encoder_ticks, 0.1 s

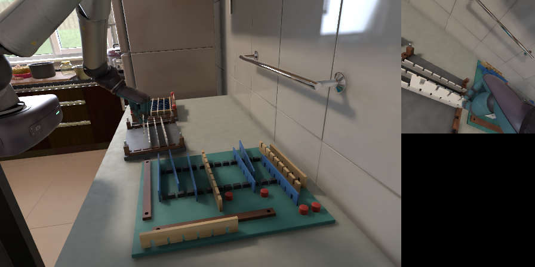R joints 6 58 62 130 65 -73 -46, 378 227 133, 4 0 -100, 100 -7 4, 0, tips 15 39 125, 17 53 126, 6 45 64, -9 41 58, -20 41 55. Torso joints 740. Base. Camera 490 -651 437, 10 91 -40, 99 -13 -6
2112,2704,2755,3528,2790,1217,1526,0,15,39,125,17,53,126,6,45,64,-9,41,58,-20,41,55,740,0,0,2048

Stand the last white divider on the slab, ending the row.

1975,2740,2755,3461,2822,1154,1559,0,16,47,123,18,44,123,6,45,64,-10,41,58,-20,41,55,740,0,0,2048
